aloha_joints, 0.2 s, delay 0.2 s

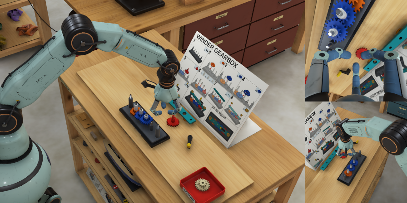R joints 23 37 83 4 54 -20, 514 -224 82, -1 1 -100, 100 -10 -1, 27, tips 0 -22 132, 19 11 132, -19 11 132. Torso joints 279. Base. Camera -289 -1022 1222, 49 53 -69, 75 -66 2
[0.405, 0.639, 1.446, 0.070, 0.948, -0.348, 0.19, 0.000, -0.022, 0.132, 0.019, 0.011, 0.132, -0.019, 0.011, 0.132, 0.279, 0.000, 0.000, 0.000]

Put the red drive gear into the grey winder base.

[0.406, 0.768, 1.266, 0.065, 0.994, -0.331, 0.18, 0.000, -0.021, 0.133, 0.018, 0.010, 0.133, -0.018, 0.010, 0.133, 0.279, 0.000, 0.000, 0.000]
